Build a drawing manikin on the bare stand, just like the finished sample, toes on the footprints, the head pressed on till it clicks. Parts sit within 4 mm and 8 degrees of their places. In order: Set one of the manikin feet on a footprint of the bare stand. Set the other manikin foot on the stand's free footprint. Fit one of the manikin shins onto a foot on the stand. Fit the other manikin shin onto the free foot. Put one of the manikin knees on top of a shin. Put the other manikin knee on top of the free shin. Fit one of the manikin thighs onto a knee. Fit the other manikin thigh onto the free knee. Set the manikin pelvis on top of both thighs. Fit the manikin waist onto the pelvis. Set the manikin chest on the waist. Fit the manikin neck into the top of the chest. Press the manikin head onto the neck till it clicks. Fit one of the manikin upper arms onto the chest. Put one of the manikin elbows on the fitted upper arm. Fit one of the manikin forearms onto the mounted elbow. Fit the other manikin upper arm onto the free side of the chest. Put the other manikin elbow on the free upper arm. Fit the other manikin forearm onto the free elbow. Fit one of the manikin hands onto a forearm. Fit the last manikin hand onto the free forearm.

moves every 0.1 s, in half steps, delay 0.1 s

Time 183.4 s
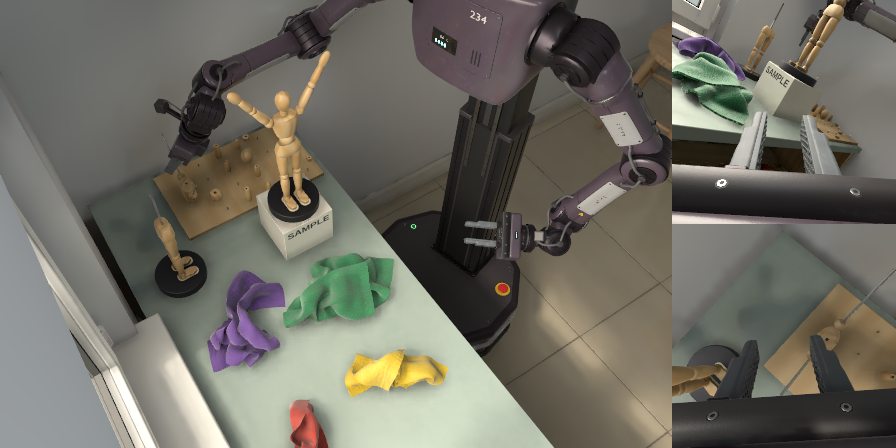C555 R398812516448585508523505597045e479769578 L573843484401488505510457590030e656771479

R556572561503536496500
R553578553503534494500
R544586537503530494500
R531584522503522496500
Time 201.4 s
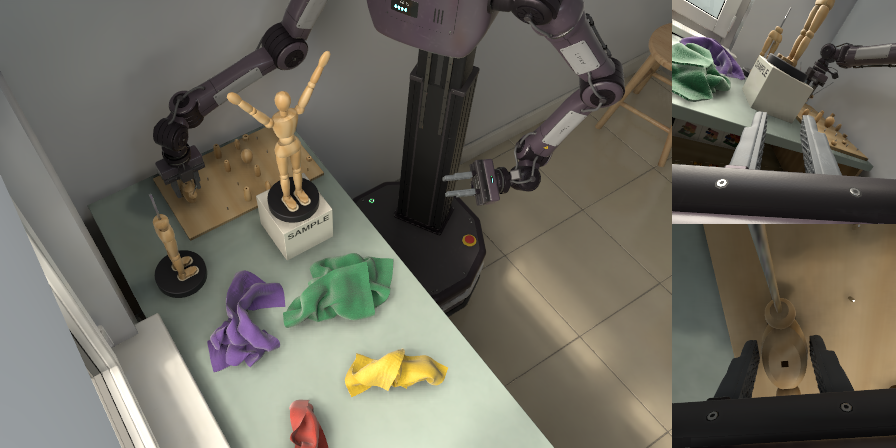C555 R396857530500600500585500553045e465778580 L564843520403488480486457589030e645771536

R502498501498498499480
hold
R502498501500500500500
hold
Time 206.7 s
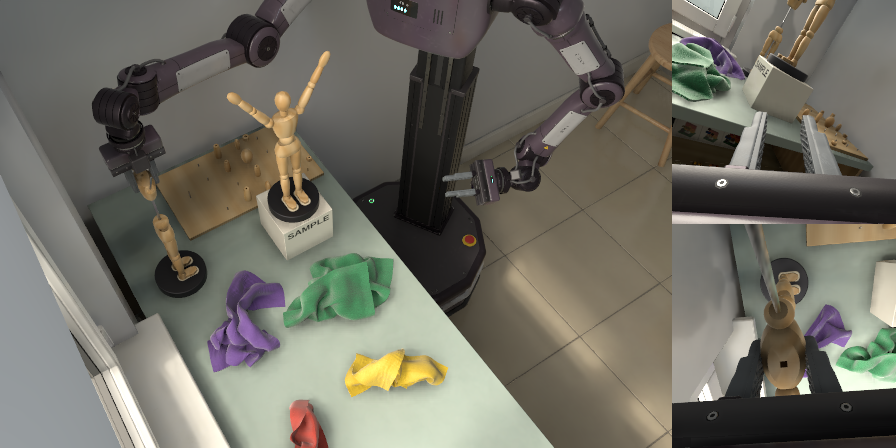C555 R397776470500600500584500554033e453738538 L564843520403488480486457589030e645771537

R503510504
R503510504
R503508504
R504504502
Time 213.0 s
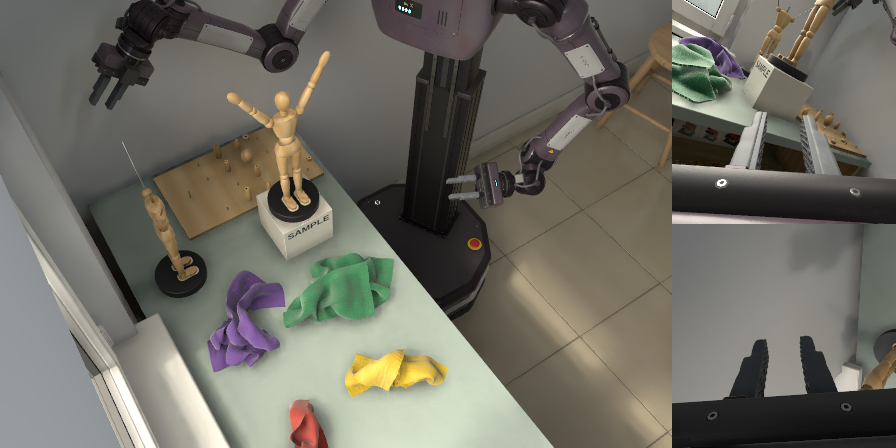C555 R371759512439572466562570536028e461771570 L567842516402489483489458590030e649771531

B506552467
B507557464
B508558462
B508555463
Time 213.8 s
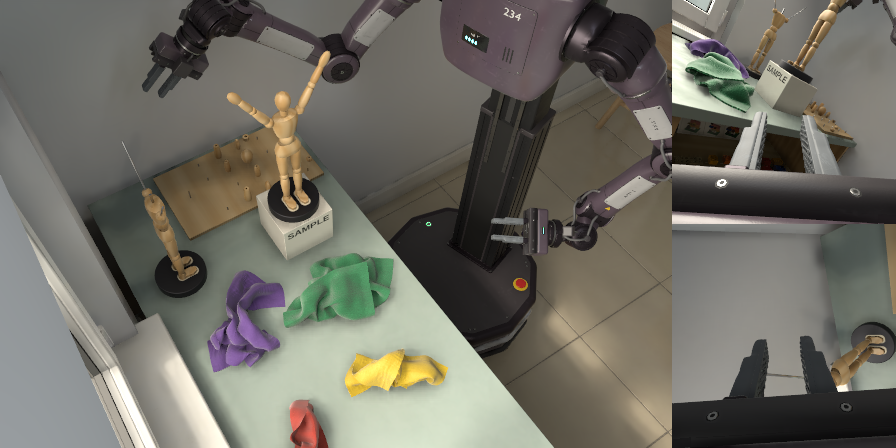C555 R398758520433572479568570523028e496771560 L590843485401488503508457590030e672771485

B501511493
hold
hold
hold
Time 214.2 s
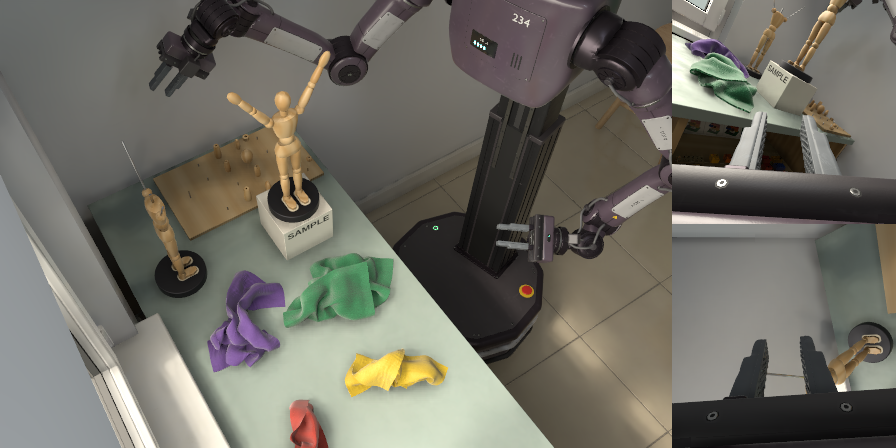C555 R399759522433572481568570522028e501771558 L591843483401488505510457590030e675771478

hold
hold
R512512514507498505500
R516534532517496509500
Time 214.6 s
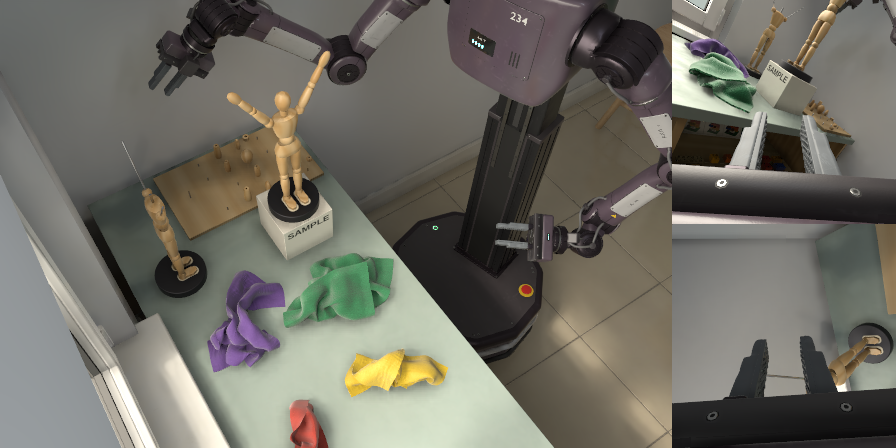C555 R400759522433571481568570522028e501771558 L592843483401488505510457590030e675771478

R521556542522492510500
R526574548529490509500
R531586542530488504500
R532590536528488501500
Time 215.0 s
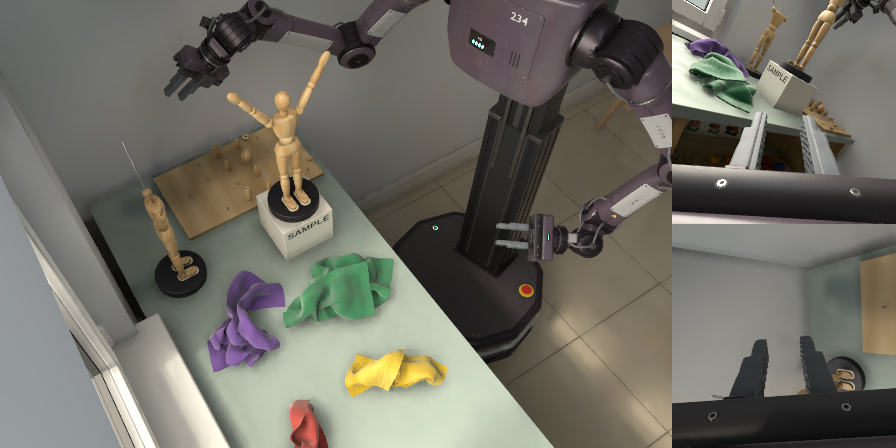C555 R405773531429569490561568540028e507776577 L592843483401488505510457590030e675771478

R530592534529488499500
R530594534527488495500
R532594536525488495500
R531592538523490494500
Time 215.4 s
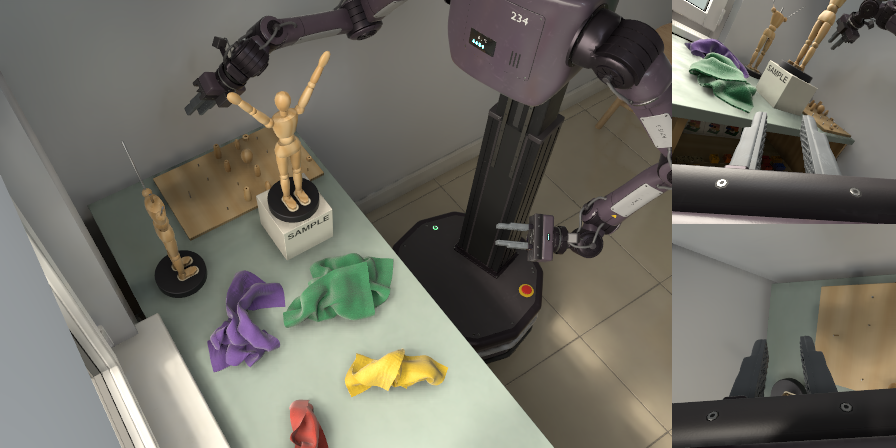C555 R411794539431572499558557559028e511772598 L592843483401488505510457590030e675771478

R533590543524490492500
R532588545526492493500
R534586547526492493500
R535584551526492491500
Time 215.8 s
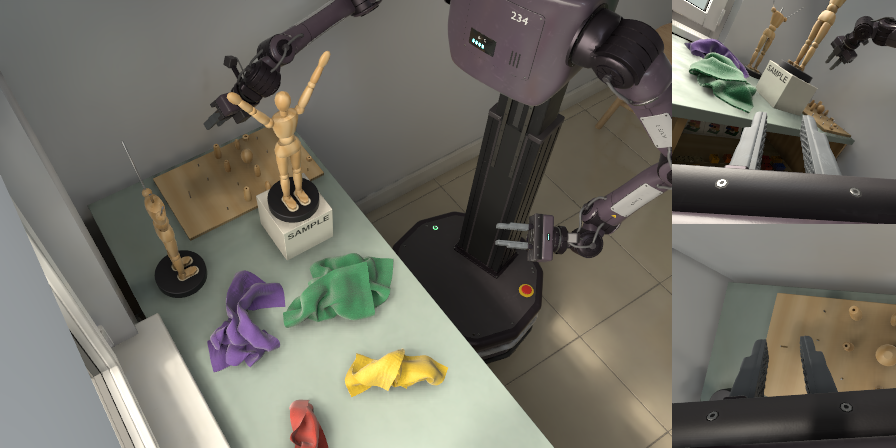C555 R419817550435575510555538574028e511762612 L591843483401488505510457590030e675771478

R534582557526494491500e496478520
R533578561526496493500e495480515
R533574563526496493500
R532572569526498493500
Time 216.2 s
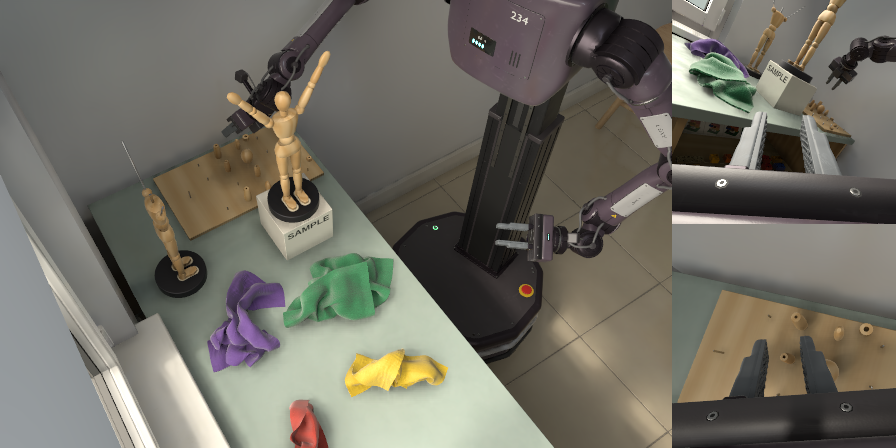C555 R425833561438576521554521581028e510758616 L591843483401488505510457590030e675771478

R532568571524500492500
R528564568522500492500
R519550552515500495500
R510532534509502496500
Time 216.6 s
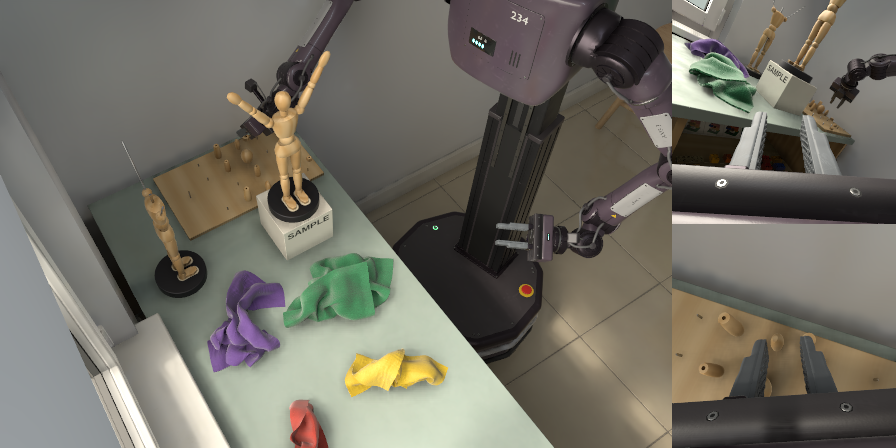C555 R431848576443575534554504584028e508756616 L591843483401488505510457590030e675771478

R505514515
R504504503502500500500
hold
hold
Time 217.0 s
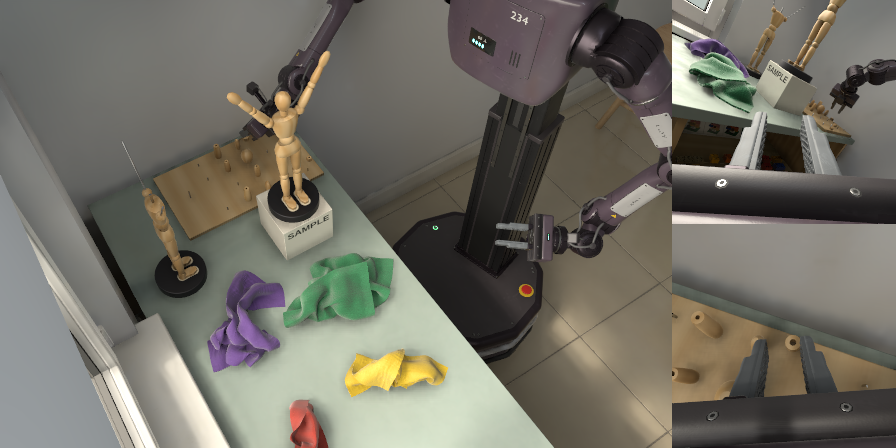C555 R431852579444574537555500584028e508756615 L591843483401488505510457590030e675771478

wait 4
R500498500
hold
hold
hold
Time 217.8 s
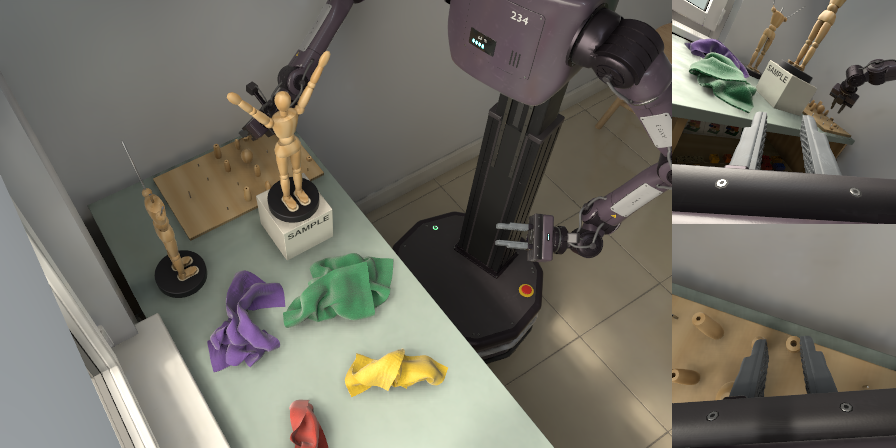C555 R431852579444574537555500584028e508756615 L591843483401488505510457590030e675771478

R497514507
R491532517
R491538517
R493536515500500498500
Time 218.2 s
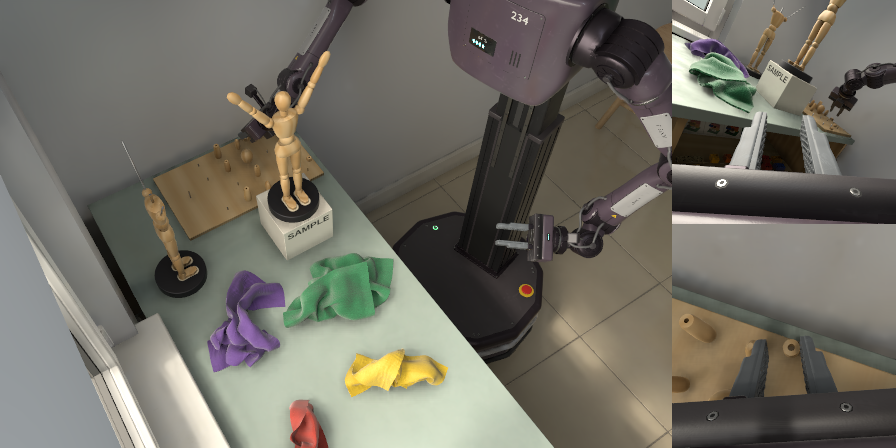C555 R429856582444574537555500584028e507758614 L591843483401488505510457590030e675771478

R496530511
R499524508
R501514506
hold
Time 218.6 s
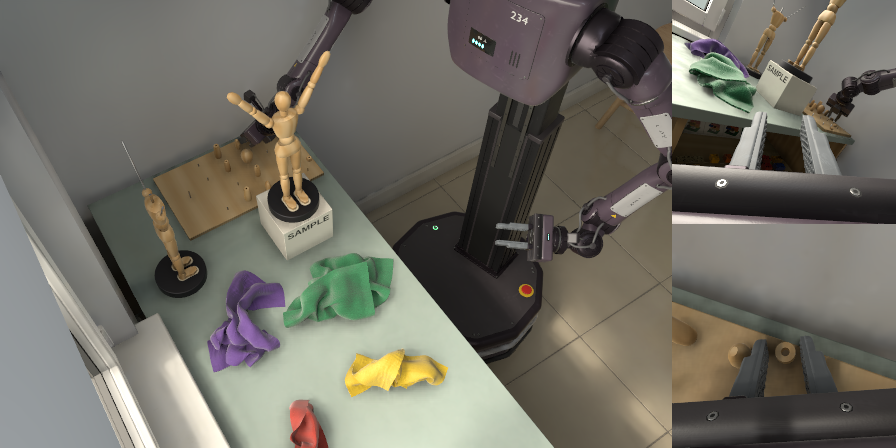C555 R428863584445575537555500584028e507761610 L591843483401488505510457590030e675771478

hold
R502498500500500500481
hold
hold
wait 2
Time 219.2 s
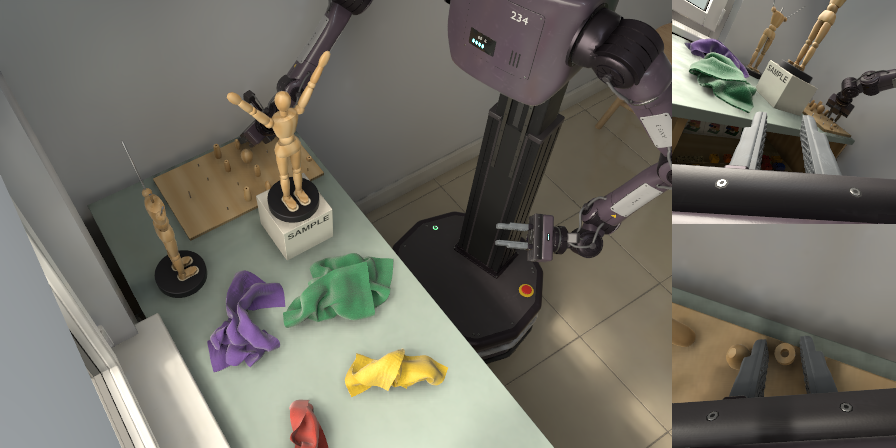C555 R428863584445575537555500584020e507761609 L591843483401488505510457590030e675771478

hold
hold
hold
R507476493
R511454484
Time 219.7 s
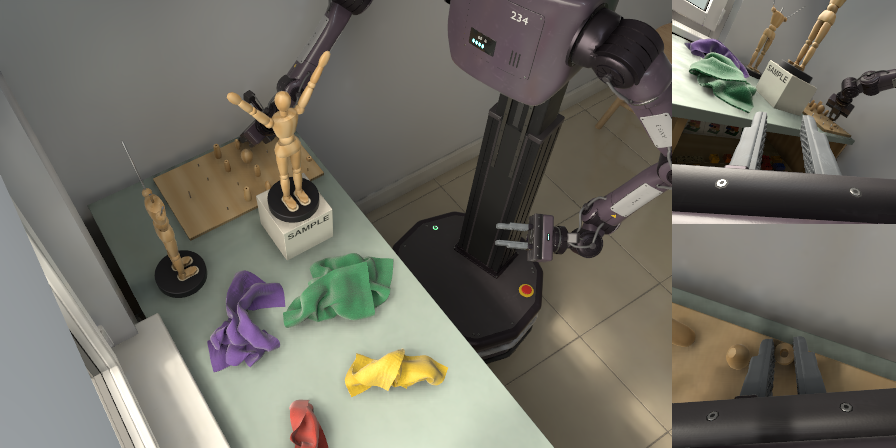C555 R428863584445575537555500584017e507761610 L591843483401488505510457590030e675771478

R513432474500498500500
R509420463500494498500
R488422443501484496500e498490510
R467434425501472492500e490504488
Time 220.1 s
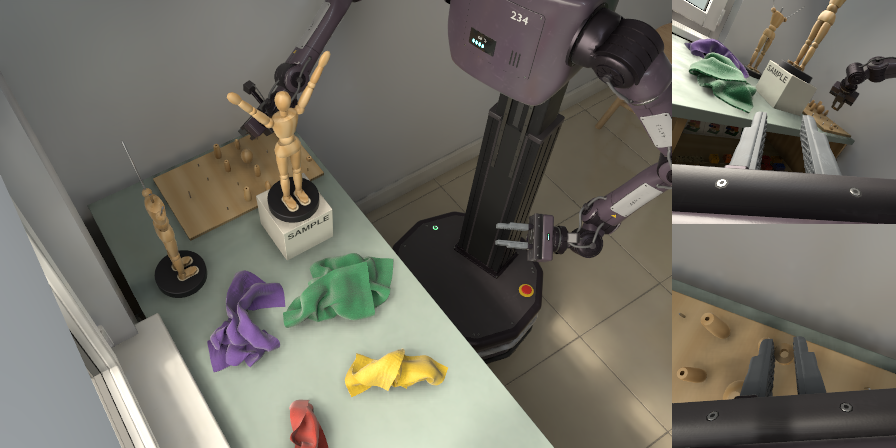C555 R429846575443575533549499587017e507755615 L592843483401488505510457590030e675771478

R461442413502468488500
R464444412502466488500
R468444411502466488500
R474442410502466488500
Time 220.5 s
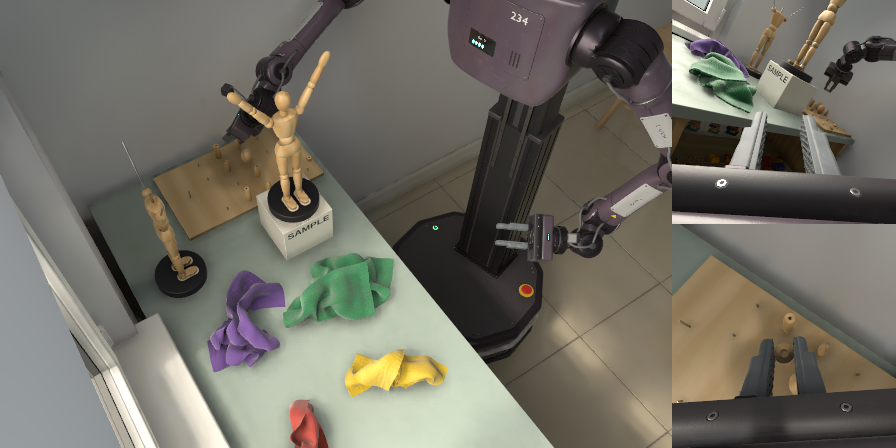C555 R421835558443579522528494596017e504757611 L591843483401488505510457590030e675771478

R476440410500466488500
R478438410498466489500
R478438412498466491500
R480436413498464491500e475510440
